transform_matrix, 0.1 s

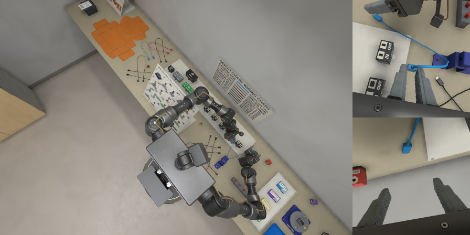R 638 -292 869, 82 -8 -57, 10 100 -1, 72. L 527 -118 917, 1 -59 -81, -100 0 0, 15. Base. Camera -61 -8 2284, 25 22 -94, 78 -63 6
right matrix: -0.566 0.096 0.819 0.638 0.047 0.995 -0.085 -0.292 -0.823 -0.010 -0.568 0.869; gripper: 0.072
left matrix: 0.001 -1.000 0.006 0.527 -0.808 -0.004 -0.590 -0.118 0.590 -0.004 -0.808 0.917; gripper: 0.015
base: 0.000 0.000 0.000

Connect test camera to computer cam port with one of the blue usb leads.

right matrix: -0.591 0.241 0.770 0.638 0.146 0.971 -0.192 -0.285 -0.794 -0.001 -0.609 0.866
left matrix: 0.000 -1.000 0.006 0.526 -0.808 -0.004 -0.589 -0.118 0.590 -0.004 -0.808 0.917; gripper: 0.000
